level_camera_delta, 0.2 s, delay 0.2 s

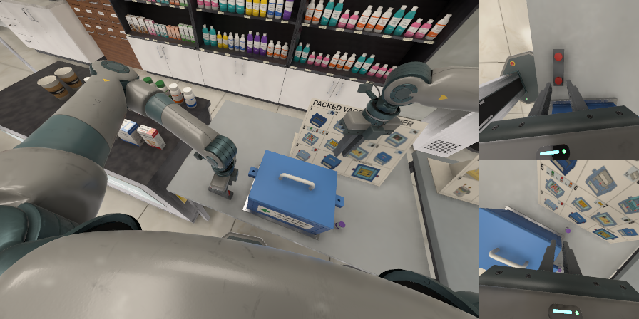R 359 466 323, 0 100 0, 100 0 -2, 18. L -51 612 245, 0 100 0, 26 0 96, 38. Base. Camera 692, 0 85 53, 100 0 0

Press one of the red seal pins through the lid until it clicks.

R500500500 L499517499 B500500500
